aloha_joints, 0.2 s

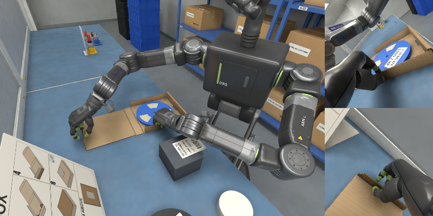R joints 71 61 -59 95 40 -69 56, 617 -407 828, 14 -6 -99, 92 -37 15, 6, tips 16 33 123, 16 64 124, 6 44 66, -10 41 59, -22 41 54. L joints 76 11 -77 95 102 -45 -40, 373 -190 828, -12 -41 -91, 25 87 -42, 0, tips 16 -41 124, 17 -54 125, 6 -45 62, -10 -43 56, -22 -42 51. Torso joints 178. Base. Camera 852 142 1386, -64 -44 -62, -58 81 2
[1.328, 0.199, -1.347, 1.651, 1.778, -0.793, -0.693, 0.00, 0.016, -0.041, 0.124, 0.017, -0.054, 0.125, 0.006, -0.045, 0.062, -0.010, -0.043, 0.056, -0.022, -0.042, 0.051, 1.240, 1.068, -1.022, 1.667, 0.701, -1.207, 0.986, 0.06, 0.016, 0.033, 0.123, 0.016, 0.064, 0.124, 0.006, 0.044, 0.066, -0.010, 0.041, 0.059, -0.022, 0.041, 0.054, 0.178, 0.000, 0.000, 0.000]

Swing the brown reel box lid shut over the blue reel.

[1.327, 0.200, -1.347, 1.653, 1.778, -0.791, -0.692, 0.00, 0.020, -0.055, 0.119, 0.019, -0.039, 0.118, 0.006, -0.045, 0.062, -0.010, -0.043, 0.056, -0.022, -0.042, 0.050, 1.243, 1.065, -1.019, 1.656, 0.714, -1.207, 0.976, 0.10, 0.015, 0.029, 0.124, 0.015, 0.065, 0.125, 0.006, 0.044, 0.075, -0.010, 0.040, 0.066, -0.021, 0.039, 0.060, 0.178, 0.000, 0.000, 0.000]
